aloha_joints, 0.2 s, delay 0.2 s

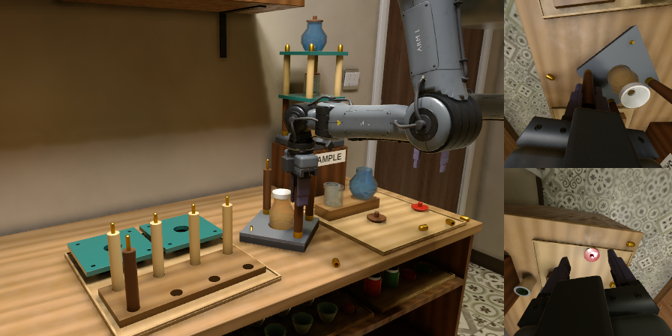R joints -21 -1 4 111 25 -91 42, 300 -300 943, 0 0 -100, -95 -31 0, 72. L joints -23 1 -3 112 23 -89 59, 289 255 938, 0 -1 -100, 98 -20 0, 23. Torso joints 665. Base. Camera -466 886 1292, 81 -52 -27, -54 -84 1
[-0.409, 0.011, -0.061, 1.962, 0.398, -1.551, 1.028, 0.24, -0.360, -0.025, 0.072, 1.942, 0.444, -1.582, 0.733, 0.76, 0.665, 0.000, 0.000, 0.000]

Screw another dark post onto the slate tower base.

[-0.425, -0.019, 0.041, 1.965, -0.021, -1.534, 0.405, 0.00, -0.359, -0.024, 0.072, 1.943, 0.444, -1.583, 0.733, 0.76, 0.665, 0.000, 0.000, 0.000]
